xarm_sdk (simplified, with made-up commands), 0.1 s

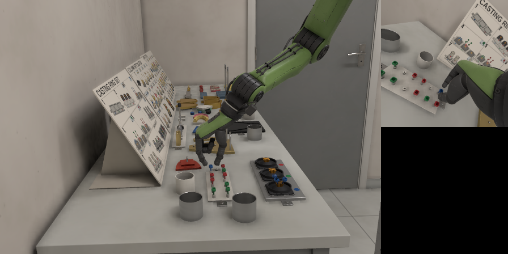R 380 -420 42, -1 0 -100, 74 -67 0, 7, tips 15 30 125, 15 63 125, 7 43 74, -10 40 66. Base. Camera 985 229 406, -61 -74 -28, -76 65 -4
arm.set_servo_cartesian([380.0, -420.0, 42.0, -179.8, 0.2, 48.1])
arm.set_gripper_position(66)
arm.move_thumb(15.0, 30.5, 124.5)
arm.move_index(15.2, 62.6, 125.3)
arm.move_middle(6.7, 43.3, 74.5)
arm.move_ring(-10.1, 40.4, 65.6)
base.move(0.0, 0.0, 0.0)

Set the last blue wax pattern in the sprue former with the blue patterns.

arm.set_servo_cartesian([379.9, -420.8, 35.2, -179.9, -0.2, 49.0])
arm.set_gripper_position(69)
arm.move_thumb(14.9, 30.6, 124.5)
arm.move_index(15.4, 62.3, 125.2)
arm.move_middle(6.6, 43.3, 74.6)
arm.move_ring(-10.1, 40.8, 65.2)
